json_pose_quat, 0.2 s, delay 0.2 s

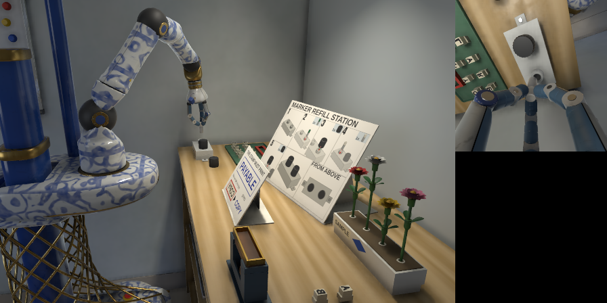R 414 341 139, 12 1 -99, -65 76 -7, 10, tips 0 -13 146, 10 7 146, -12 7 147. Base. Camera 267 -1120 488, 17 93 -31, 98 -18 0
{"arm": {"position": [0.414, 0.341, 0.139], "rotation": [0.059, -0.347, 0.936, -0.016], "gripper": 0.010, "thumb": [0.000, -0.013, 0.146], "index": [0.010, 0.007, 0.146], "middle": [-0.012, 0.007, 0.147]}, "base": [0.000, 0.000, 0.000]}

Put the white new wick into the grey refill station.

{"arm": {"position": [0.418, 0.358, 0.110], "rotation": [0.064, -0.354, 0.933, -0.013], "gripper": 0.000, "thumb": [-0.001, 0.000, 0.139], "index": [-0.002, -0.001, 0.138], "middle": [0.002, -0.004, 0.137]}}
